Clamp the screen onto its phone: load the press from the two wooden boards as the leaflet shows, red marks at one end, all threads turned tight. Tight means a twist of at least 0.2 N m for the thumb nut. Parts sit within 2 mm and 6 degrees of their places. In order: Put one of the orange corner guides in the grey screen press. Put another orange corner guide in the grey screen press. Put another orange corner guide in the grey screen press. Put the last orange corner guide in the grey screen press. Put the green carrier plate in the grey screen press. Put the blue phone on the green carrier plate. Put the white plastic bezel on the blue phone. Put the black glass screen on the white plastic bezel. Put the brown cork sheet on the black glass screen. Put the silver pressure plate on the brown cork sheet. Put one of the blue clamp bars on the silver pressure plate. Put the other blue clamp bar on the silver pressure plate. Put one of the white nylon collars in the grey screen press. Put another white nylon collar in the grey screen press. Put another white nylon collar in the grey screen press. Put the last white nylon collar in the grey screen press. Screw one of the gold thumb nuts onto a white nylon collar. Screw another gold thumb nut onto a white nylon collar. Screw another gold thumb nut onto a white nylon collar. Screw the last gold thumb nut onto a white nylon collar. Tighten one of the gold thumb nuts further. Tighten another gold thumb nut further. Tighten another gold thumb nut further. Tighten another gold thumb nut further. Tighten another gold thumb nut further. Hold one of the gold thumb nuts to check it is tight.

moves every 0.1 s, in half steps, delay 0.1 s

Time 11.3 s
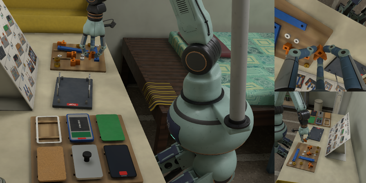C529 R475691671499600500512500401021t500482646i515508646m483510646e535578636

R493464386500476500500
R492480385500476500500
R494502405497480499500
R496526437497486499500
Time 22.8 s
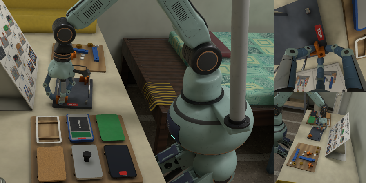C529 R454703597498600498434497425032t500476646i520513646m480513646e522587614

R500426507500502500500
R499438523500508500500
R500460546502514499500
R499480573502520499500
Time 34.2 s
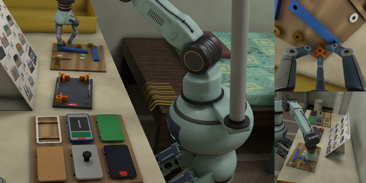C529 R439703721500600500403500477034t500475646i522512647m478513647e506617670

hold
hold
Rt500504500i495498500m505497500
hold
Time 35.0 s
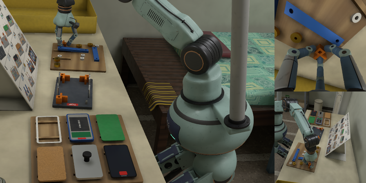C529 R439704721500600500403500477025t500479647i517510647m482510647e506618670

Rt500506496i490494494m511494494
Rt500511494i484490491m517490491
Rt500512494i483491491m518490490
Rm517491491
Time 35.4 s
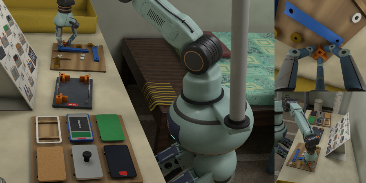C529 R439704721500600500403500477022t500480646i516509646m484509647e506618670

R500496500
R499472498
R501446494
R508444480
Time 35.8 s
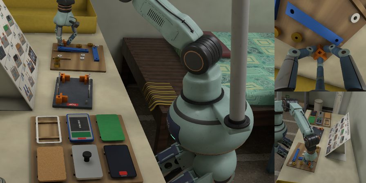C529 R439702721500600500403500477021t500481646i516508646m484509646e506617670

R514454459500498500500
R520472430
R530480405499498498500
R535484387499496498500
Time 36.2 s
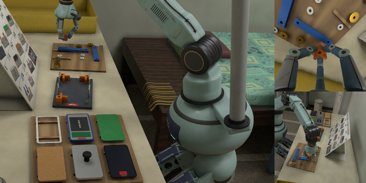C529 R442692712499600500403499476021t500481646i516508646m484509646e510606663

R537484380
R538484378500496500500
R538484378
R537484380499498498500
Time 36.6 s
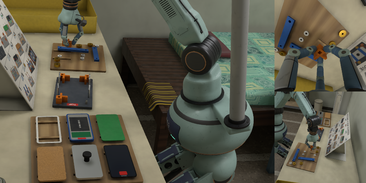C529 R450689686499600501403499474021t500481646i516508646m484509646e519590646

R538486378499496498500
R539488379
R539490379499498498500i483493492m517490491
R537492376496496498500
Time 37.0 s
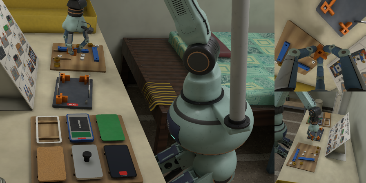C529 R458686660499600501404499472021t500481646i516508646m484509646e530580633

R537492376496496498500
R537494376499496498500
R537498376
R536500379497498499500
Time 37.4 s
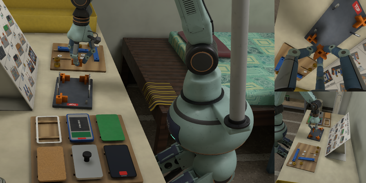C529 R467684632500600501405500469021t500481646i515509646m484509647e540575625

R536500379497496499500
R532502394
R527508412497498499500
R517528440
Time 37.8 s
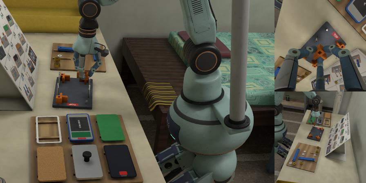C529 R475684607500600501406500467021t500481646i515509646m484509647e546573621

R508548466497498499500
R502560484
R499562496
R500538500
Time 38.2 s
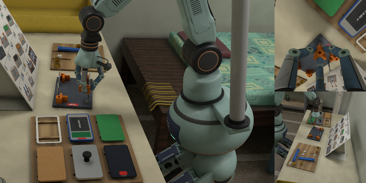C529 R477693599500600500406500466021t500481646i515509646m484509647e541575618

R500512500
hold
hold
R498506501500502500500
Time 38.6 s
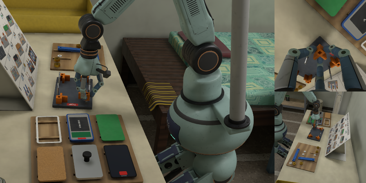C529 R477698599500600500406500466021t500481646i515509646m484509647e538577617

R499514503
R499520503
R498522501
R500518500i484493492m518491490
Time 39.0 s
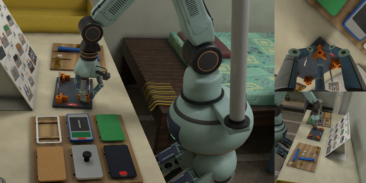C529 R477701599500600500406500467021t500481646i515509646m484509647e537578617

R500512500
R500506500
hold
hold
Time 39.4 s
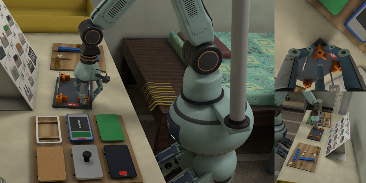C529 R477703599500600500406500467022t500481646i516509646m483509646e535578616

Rt500506498i492496497m509496496
Rt500501500i499500500m501500500
Rt500498500i502501500m498501500
Rt500496500i503502500m497502500
Rt500489500i510506500m490506500
Rt500476500i521513499m478513499
R500498500t500469500i528516500m472516500
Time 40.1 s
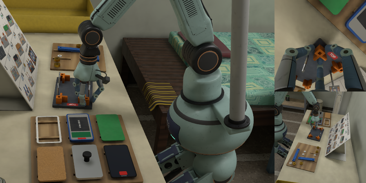C529 R477704599500600500406500467038t500472646i523513647m477513647e535579616

Ri523513500m478513500
Rt500488500
hold
hold
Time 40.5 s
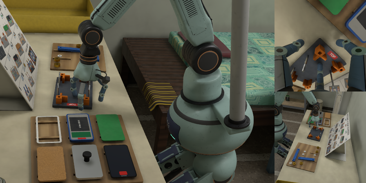C529 R477704599500600500406500467095t500445646i548528647m452527647e535578616

hold
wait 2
R500490500
R500474500
R500458500
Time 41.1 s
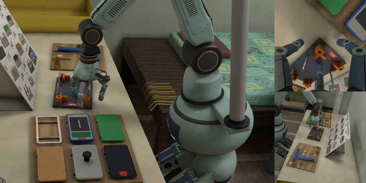C529 R477702599500600500406500467096t500444647i549528647m451528647e536578616

R500446500
R502444499500498500500
R504450495500494500500
R508460487502484499500
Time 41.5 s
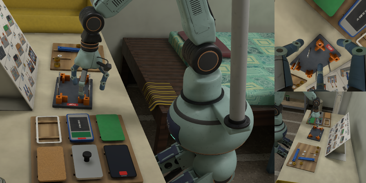C529 R477691599499600500406499466096t500444647i549528647m451528647e542575618

R513472479502472499500
R520484472500462500500
R527494465499450498500
R529502461499444498500
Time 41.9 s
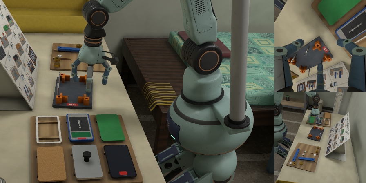C529 R481685594499600500417500444096t500444647i549528647m451528647e547573619

R530506458500442500500
R531510457500442500500
R531514457500442500500
R530520458500442500500
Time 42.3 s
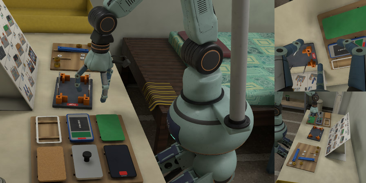C529 R488687584500600500449500414096t500444647i549528647m451528647e549572618

R530524458499440498500
R530526458499442498500
R530528458500444500500
R527528462500448500500
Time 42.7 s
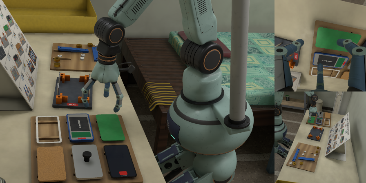C529 R494692575500600500492500400096t500444647i549528647m451528647e548573615

R524526467500456500500
R517520479499470498500
R508510490499486498500
hold
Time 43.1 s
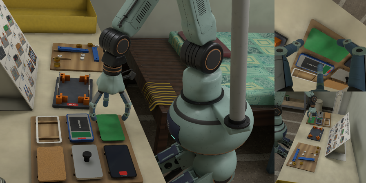C529 R499697569500600500521500402096t500444647i549528647m451528647e545575612

hold
hold
R503510508
R505522514500498500500
R504530509
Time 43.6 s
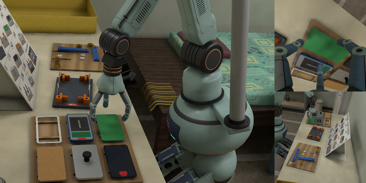C529 R499698570500600500521500402096t500444647i549528647m451528647e545575612

R502532503
R500528500
R498522501
R501514502
